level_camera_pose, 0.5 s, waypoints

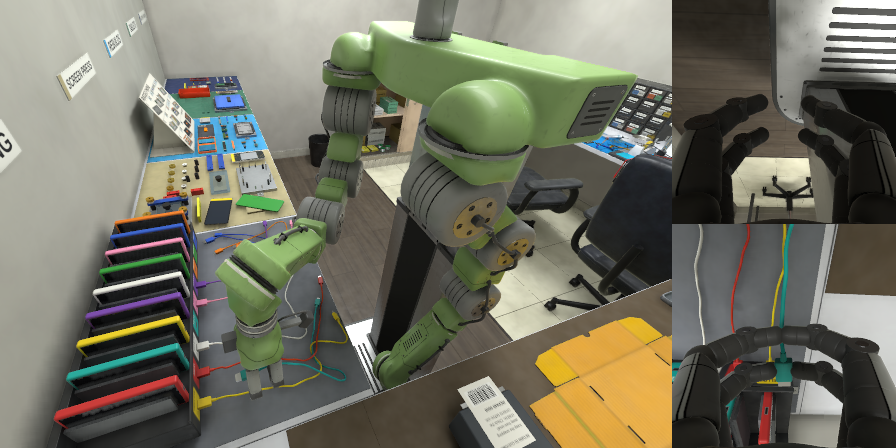R -113 555 255, -7 100 -4, 41 -1 -91, 0, tips 18 -7 130, 18 4 130, -18 13 129, -18 -15 129. L 239 1033 398, 25 96 9, -35 0 94, 30, tips 18 23 147, 18 -23 147, -18 -23 147, -18 23 147. Base. Camera 1495, 3 63 78, 100 -4 0
R472639314493600496541499409000t500500500i500500500m500500500r500500500 L560758349525596509465500594030t500500500i500500500m500500500r500500500 B500500500

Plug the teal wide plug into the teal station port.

R466632336489599489538494408000t500517487i500475479m500475482r500526482 Lt500500499r500500501
